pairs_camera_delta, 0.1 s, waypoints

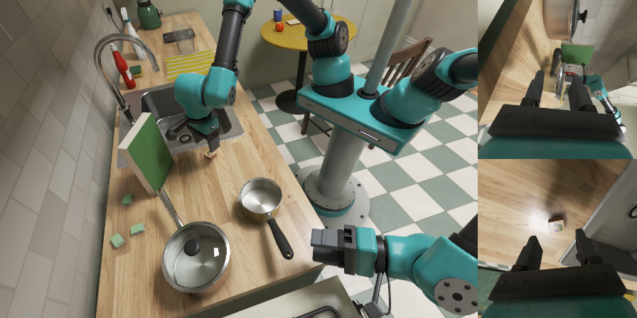R -104 -56 744, 8 66 75, -76 -45 47, 59. L 168 184 486, -91 0 41, -25 -79 -55, 44. Camera 587, -8 -65 -75

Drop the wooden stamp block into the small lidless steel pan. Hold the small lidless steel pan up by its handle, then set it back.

R: position x=+0 y=+10 z=+12 | L: position x=-23 y=+1 z=+12 rotation rx=+0.0 ry=+0.1 rz=+0.0
